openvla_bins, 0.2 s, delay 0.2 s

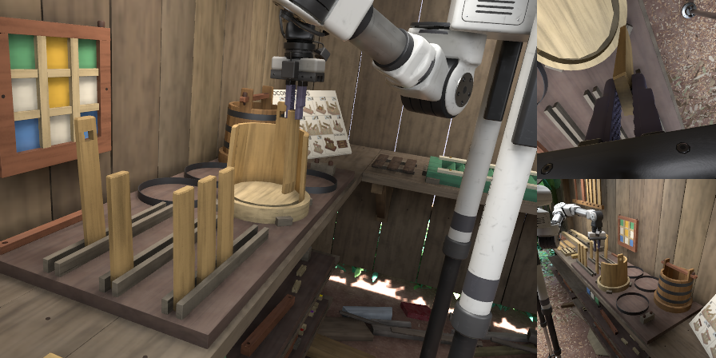R 58 -147 986, -6 96 26, 85 18 -49, 12. Base. Camera 430, 10 -95 -29

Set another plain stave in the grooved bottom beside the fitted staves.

134 133 142 128 131 129 0 128 128 128
